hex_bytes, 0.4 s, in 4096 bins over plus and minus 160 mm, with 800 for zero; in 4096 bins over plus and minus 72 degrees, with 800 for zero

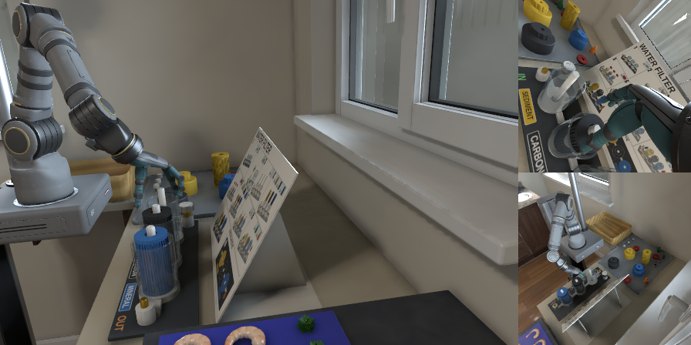R -233 282 779, 0 100 0, 78 0 62, 78, tips 13 -6 105, 18 85 105, 3 85 105. Base. Camera 449, -2 29 96, 100 5 0

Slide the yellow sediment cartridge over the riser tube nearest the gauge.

B9DBDE71480080080006C800800800800800800800800800800800800
